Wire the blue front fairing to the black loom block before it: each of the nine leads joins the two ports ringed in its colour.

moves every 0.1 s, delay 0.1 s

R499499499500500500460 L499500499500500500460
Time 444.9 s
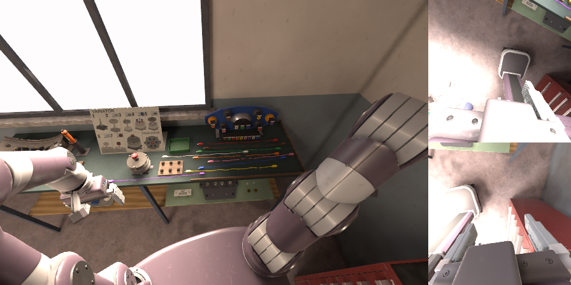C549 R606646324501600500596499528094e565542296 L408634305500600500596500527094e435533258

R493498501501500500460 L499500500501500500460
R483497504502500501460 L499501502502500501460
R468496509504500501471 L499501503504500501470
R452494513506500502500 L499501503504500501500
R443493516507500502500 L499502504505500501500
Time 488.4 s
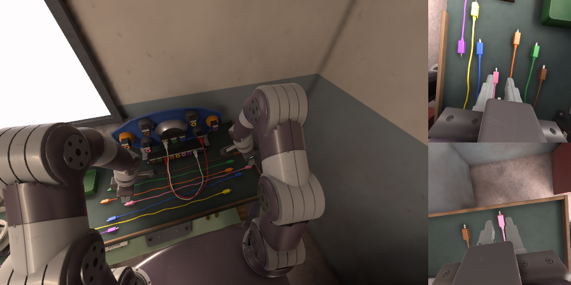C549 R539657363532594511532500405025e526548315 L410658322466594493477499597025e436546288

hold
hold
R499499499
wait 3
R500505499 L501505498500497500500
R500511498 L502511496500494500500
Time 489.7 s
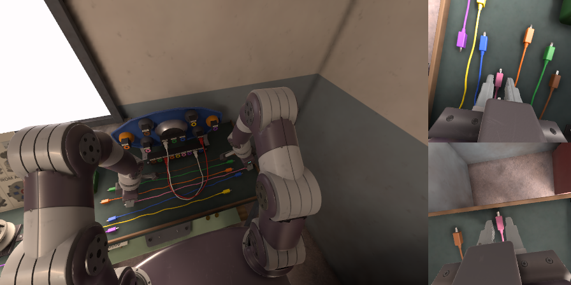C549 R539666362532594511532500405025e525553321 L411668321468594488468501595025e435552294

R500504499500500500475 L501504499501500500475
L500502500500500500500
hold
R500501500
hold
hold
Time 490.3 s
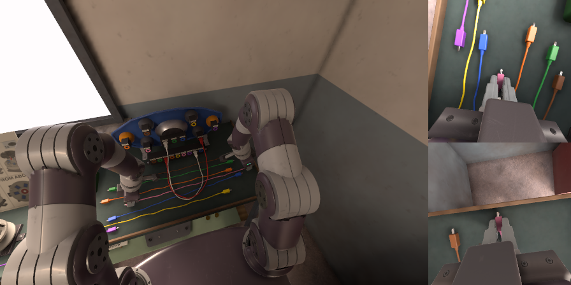C549 R539667363532594511532500405012e525554322 L411669321468594489468500595012e435553296

R500490498 L501490498
R500479494500498500500 L504480495500502500500
R504471478500493500500 L509472480500507500500
R509470459500489500500 L513471465500513500500
R512473447500486500500 L515474462500518500500e511474456
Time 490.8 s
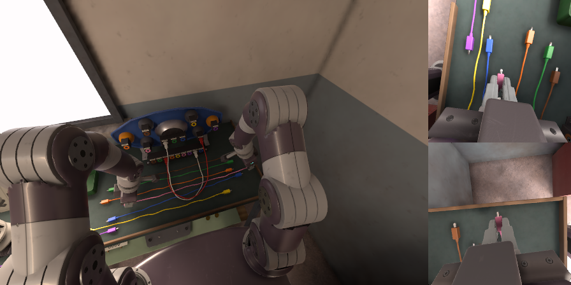C549 R540658353531594514541500409012e527545309 L415660313467594493478500597012e438544282

R509477449499484500500 L514478470499521500500
R491484468499480500500 L511485490499523500500
R469489490499476500500 L508491511499524499500
R452493509499474500500 L505495528499525499500
R443495519499473500500 L503496536500527500500
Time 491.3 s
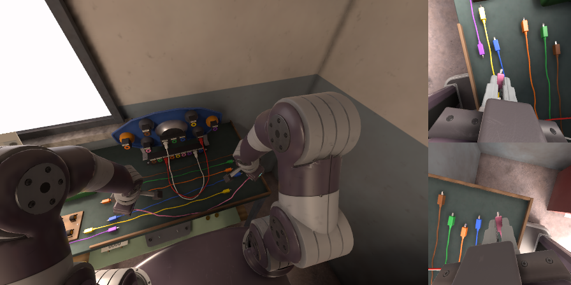C548 R531650342524594525571500430012e527538293 L420653312467594506518500598012e441539273

R439496522499473500500 L503496539500527500500
R438496522500473501500 L504496538500526500500
R438496522500473502500 L505496539501526499500
R439496522500473502500 L505496538501527499500
R439496522500473501500 L504496538501527500500
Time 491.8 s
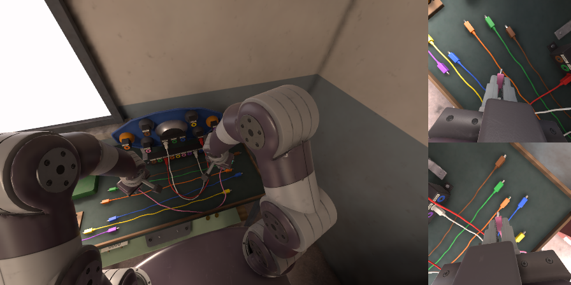C549 R500648354511594532595499470012e516540299 L422651332474594520562500578012e440540279

R439498521500473501500 L504496538501526500500
R440507520500473501500 L505496538500526500500
R443517519500474502500 L505496537500526500500
R449523517500477502500 L505496536500525499500
R457524514500481501500 L504497534501522499500
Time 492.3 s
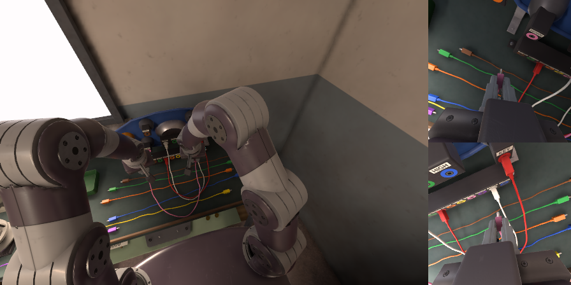C549 R472653364496594533599499515012e503548309 L425650352485594530590500543012e438543287

R471523508501487501500 L502499529501516500500
R485521503501493501500 L500500523501510500500
R495515500 L499500515500505500500
R499509500500499501500 L499500508
hold
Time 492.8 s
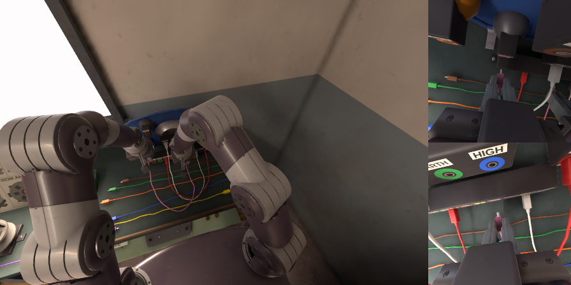C549 R464662367491594532596500527012e497555314 L425650363491594532596500527012e436547294

R501501499 L500500500501500500500
hold
hold
R498499506501500500500 L500498504
R497499512502499500500 L499498509500500501500
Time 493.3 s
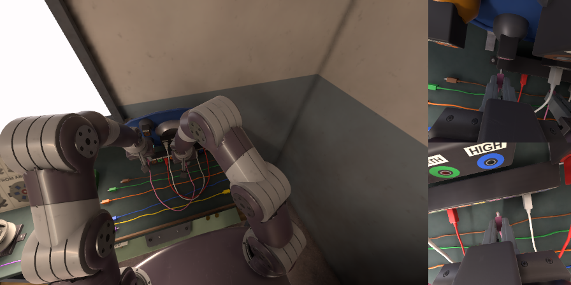C549 R463663368491594533596500527012e497556315 L424650364491594533596500527012e436547294

R497500513 L498498511
R497499511 L497498511
R497499510 L497498510
R497498510 L497499510
R497499511 L497499512
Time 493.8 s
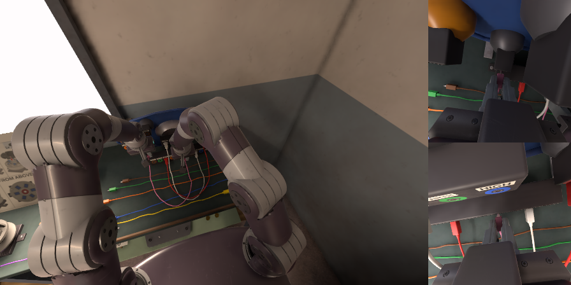C549 R462663373491594533596500528012e496558318 L423650369490594532596500527012e436549297

R496499515 L496499515
R495499518 L495499517
R494500519 L495499517
L495499517
R495500516
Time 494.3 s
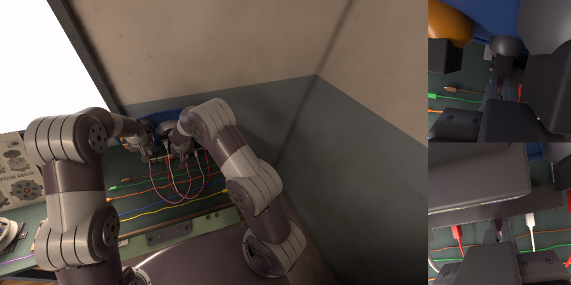C548 R460663378492595532596499528012e494561324 L422650374491595530596501527012e434553304

R496500512 L497500512
R498500507 L498500507
R500501502 L500500502504500501500
R501501498 L501500498
R501501497 L501500497
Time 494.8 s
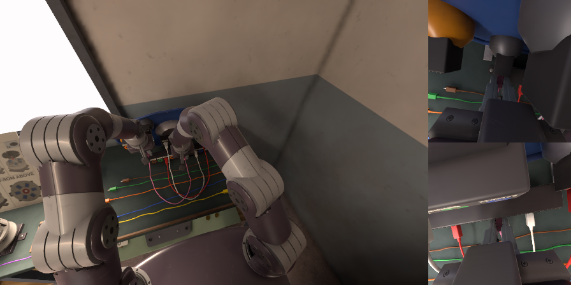C548 R461663375491594533596500528012e496559320 L423650371491594532596500527012e435551300

hold
hold
R501499499 B500500500
hold
hold
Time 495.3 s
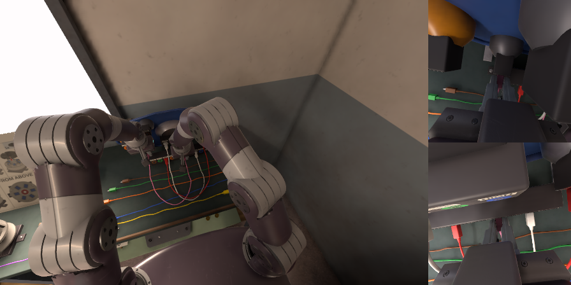C549 R462663374490594534596500528012e496558318 L423650370490594533596500527012e436550297

hold
R501499499500500500510 L501500499500500500510
R501499499500500500507 L501500498500500500507
L501499499
hold
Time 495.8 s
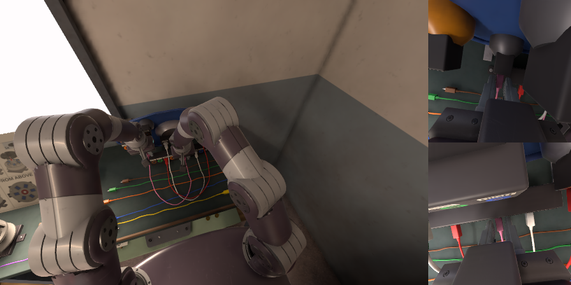C549 R462663374490594534596500528022e496558318 L423650370490594533596500527019e435550297

R500498499 L501498499
R501493496 L501492496
R502485492 L502484493
R507478490500504500500 L500481489500496500500
R513475490500509500500 L496483487499491500500
R523475490500516499500 L488491485500484500500
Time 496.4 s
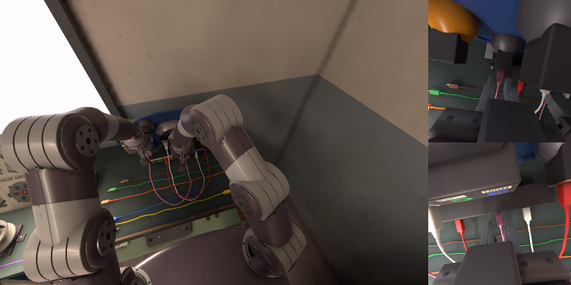C549 R463656371492594534597500524019e500552313 L423645367489594533595500531019e436546292

R532475490500523499506 L481499483500478500506
R537478491499527500500 L478505482500475501500
R538482493499528500500 L478507481500474501500
R537487496500529499500 L478509481500473501500
R536492498500529499500 L478510481500473500500
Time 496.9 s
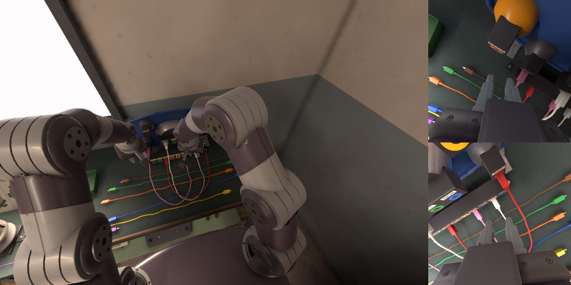C549 R480645367506594534598501482025e508545306 L413646358477594526575500566025e434545291

R535498500500529499500 L478510480500473500500
R535504500500528499500 L479510480500474500500
R535510499500528499500 L479510480500473501500
R535513499500528500500 L479510481500473501500
R533514501500528500500 L480510480500474501500
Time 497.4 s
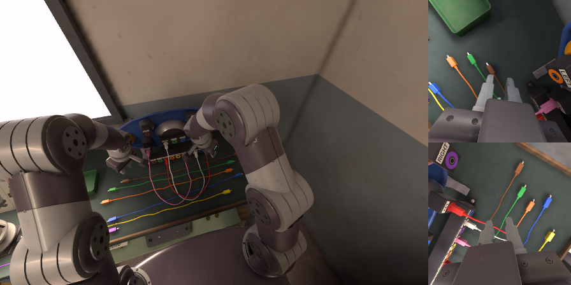C549 R498647367522594527577500437025e511546309 L401652348468594513536500593025e431548293

R533515502500529499500 L480510480500473500500
R531515505500528499500 L480510480500474500500
R530515508500528500500 L480510480500474500500
R524512508500523500500 L484508483500479501500
R518509505500517500500 L489505488500484501500
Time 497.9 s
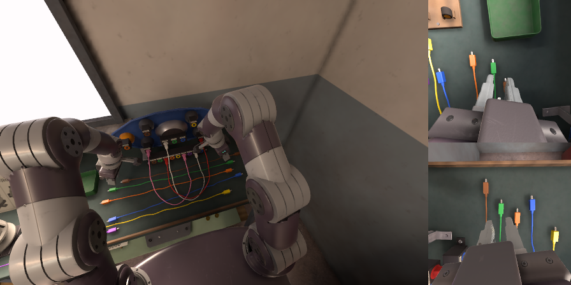C549 R514655369532594513537500407025e514552319 L390657338466594496490500599025e425552296

R510504502501509500500 L494503493500491500500
R504501500 L498501496
R501499500500500499500 L500499498500499500500
hold
R500499499500500500500
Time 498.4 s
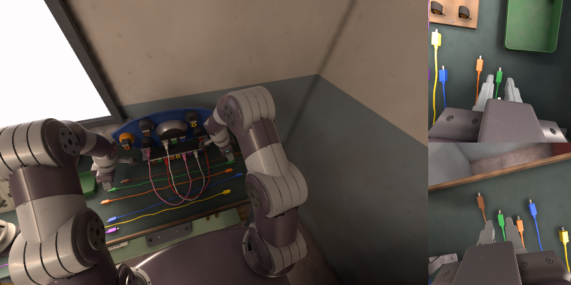C549 R517657371533594509526500403025e515553321 L388659336467594492478500598025e424552296

R500499499
hold
R501501499 L501501499
R501507499 L500507500
R500513498 L500513500500499500500
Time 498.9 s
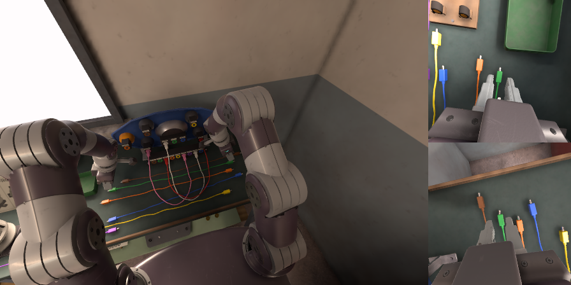C549 R517658370533594509526500403025e514554322 L388660336467594492478500598025e423553297

R500518498 L499518500
R500519498 L500520500500499501500
R501517498 L500517499
R501512499 L501512499
R501508499 L500506499
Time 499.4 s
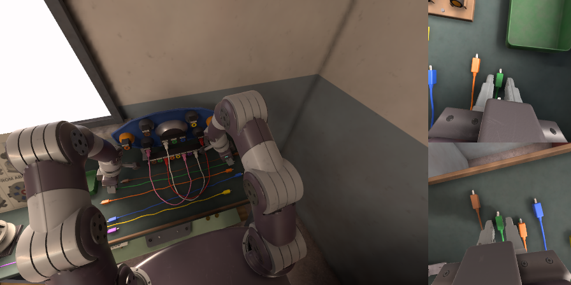C549 R517667370533594509525500403025e513559325 L388669336466594491477500597025e422559301

R500504499500500500475 L500503499501500500475
R500501499
L501500499
hold
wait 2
R500489498 L502488498
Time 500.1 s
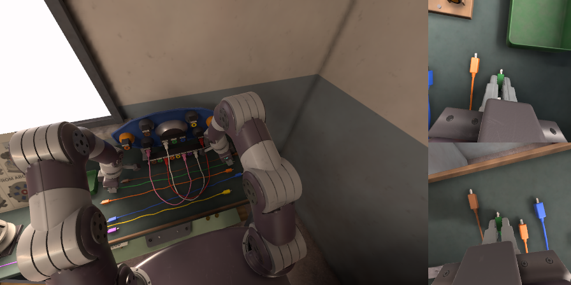C549 R517668370533594509526500403012e513559326 L388670336466594492477500597012e422559302

R500478493500499500500 L505478493500501500500
R505473475500496500500 L511473475500505500500
R511475456500492500500 L516476454499508500500
R515479445500490500500 L519481442499510500500
R516483441500489500500 L520485438499510500500
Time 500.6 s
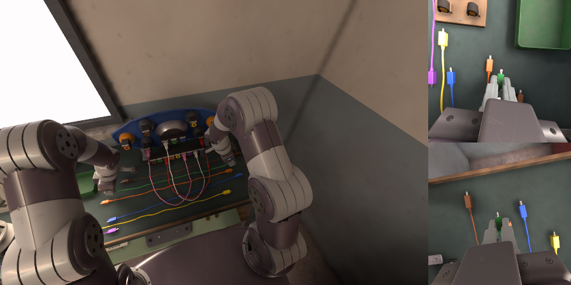C549 R520658358532594512533501406012e517547310 L392660324465594495485499599012e427546287

R516485441499489500500e516476454 L520487439499510499500
R512486446499488500500e516480454 L520488445499512499500
R494488468500483501500e509487465 L523489473499518500500
R474490493502477502500e501494479 L526491505499523500500
R460492514503474504500e495497493 L526492533499527500500e511499499
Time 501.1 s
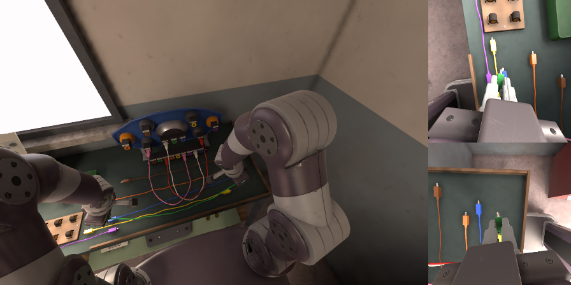C548 R521651335528594521556502417012e522538292 L403653302465594504511500599012e435538269

R453493524504474505500e492500501 L525494546499529499500
R451494526504474506500e490500506 L525493550500528499500e503500508
R451493525504473506500e494500505 L526492551500529499500e505501517
R451493524503473506500e490501510 L528493551500529499500e503500511
R450492525503473507500e493501508 L528493551500529500500e505502521
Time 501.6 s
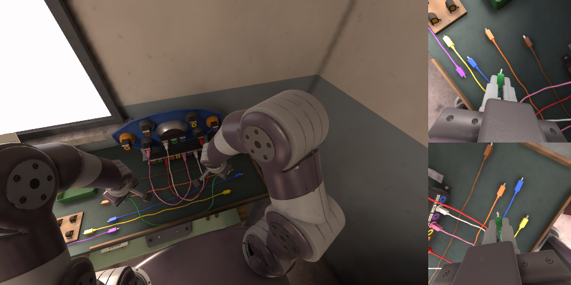C549 R498648346507593536587512452012e518539293 L417650325471594519557501582012e439539274

R450493524502473507500 L527493550501529500500
R450492524502473508500 L527494549500529499500
R452493523502474507500 L527496548501528499500
R456493521501476507500 L525501544501526499500
R456493520500476507500 L520516536501521499500
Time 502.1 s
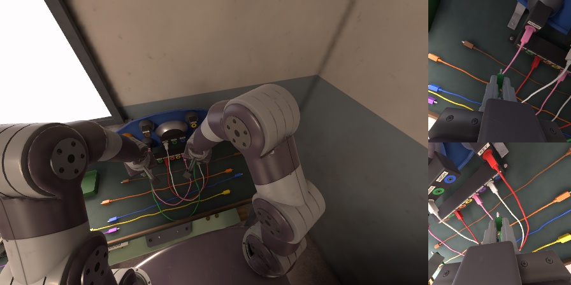C549 R473645358480592535597523496012e512541302 L431648349484594530589501545012e441542286

R456493520500477507500 L514535525501514500500
R463495520500482506500 L508540514501509500500
R474498519500488504500 L505533506
R486500514 L502521502
R493500509501498501500 L501512500
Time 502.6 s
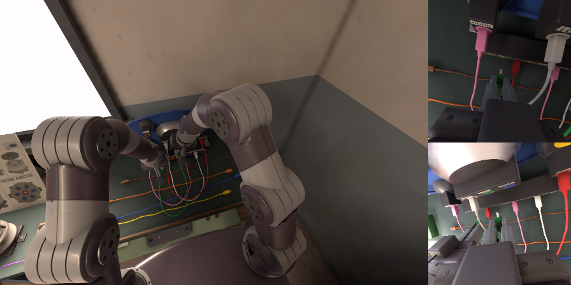C549 R456643368463590525592530525012e507547311 L436664358490594533596500527012e442552298

R497500505 L500505499
L500502499500501500500
hold
hold
R499498505 L499498506500499500500
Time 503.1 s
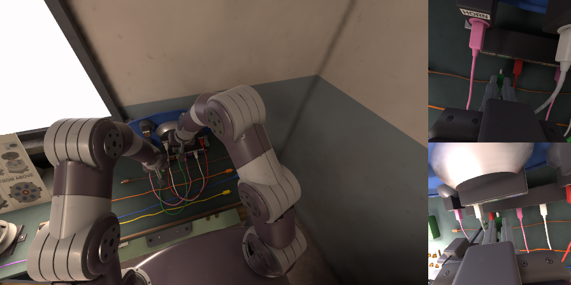C549 R455643370463589525591531526012e506548312 L436666358491594533596500526012e442554300

R497498510 L498497512
R496499512501500501500 L497498514
R496499511 L497498512501500500500
R497498510 L497498510
R497498510 L497498510
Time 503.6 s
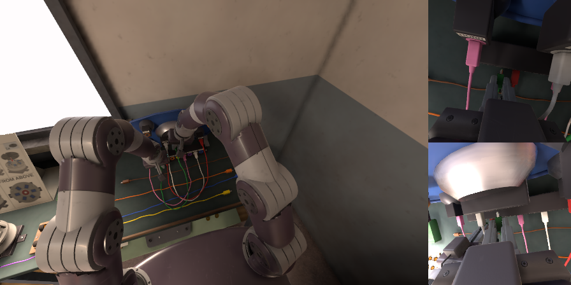C549 R453643375462589526591531526012e505550315 L435666364490594533596500527012e441555302

R497499511 L497498512
R496499514 L496499515
R495499517 L495499518
R495499518 L495499520
R495499516 L496499517
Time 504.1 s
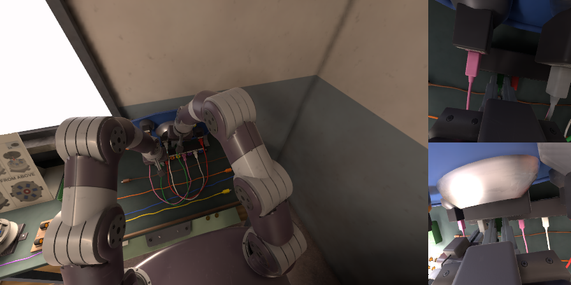C548 R452643380463590523591531527012e503553321 L433666369491595531596501527012e440558307

R495499515503501501500 L496499516
R497499511 L497499512
R498500506 L499499507
R500500501 L500500502
R501500497 L502500498
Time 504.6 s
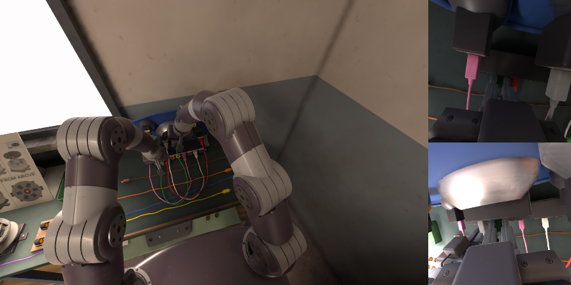C548 R452643380463589524591531527012e504552319 L433666368490594532596501527012e440557306

R501500496 L502500497
hold
L502499498500500499500
hold
hold
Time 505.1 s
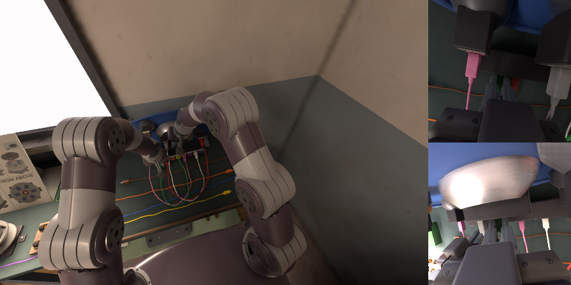C549 R453643377462589527591531527012e505551316 L434666366491594533596500528012e441556303

R501498498500500500500 B500500500
hold
hold
hold
R501499498500500500510 L502499498500501500510
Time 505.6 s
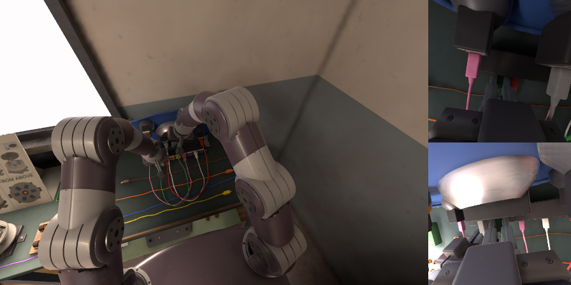C549 R453643377462589527591531527012e505551315 L434666366491594533596500528012e441556303

R501499498500500500507 L502499498500501500507
L502499498500500500500
hold
R500499500 L500500499
R503494497 L500493496
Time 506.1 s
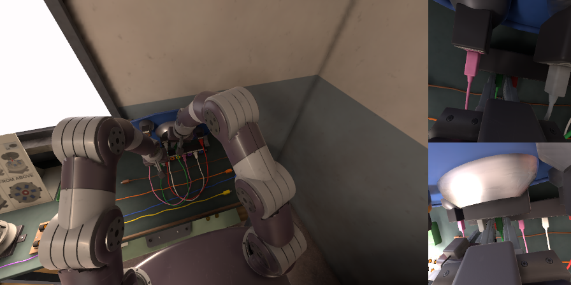C549 R453643377462589526591531527019e505551316 L434666366491594533596500527019e441556303

R506488494 L502484492
R512485493500502499500 L503476489
R517486496500506498500 L503471489
R524492500500512496500 L497465489500494500500
R530498503501517494506 L490460488500486500506
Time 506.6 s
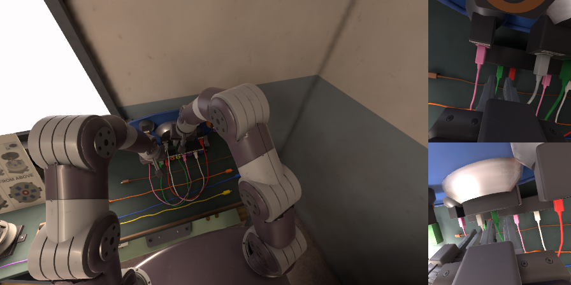C549 R460638376467590530594528519019e509546311 L434653362490594534595500530019e441548294

R535503504500521493500 L483468489500479500500
R537505505500523492500 L479483490499475500500
R539507506499524491500 L477494492499473500500
R539508505499524491500 L477498493500473501500
R540508504498525491500 L477502491500473501500
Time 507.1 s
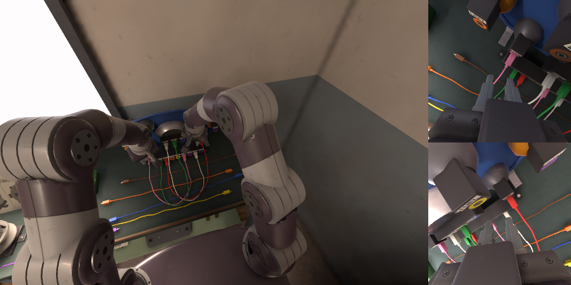C549 R479641378493593537597515480025e511545310 L424645357477594526574499567025e440544289

R541509503498525492500 L478506490500473501500
R541511504498525493500 L479509490500474501500
R541512504498526494500 L479512490500474501500
R540513504498526496500 L479513491500474500500
R541515503498526498500 L479513490500474500500
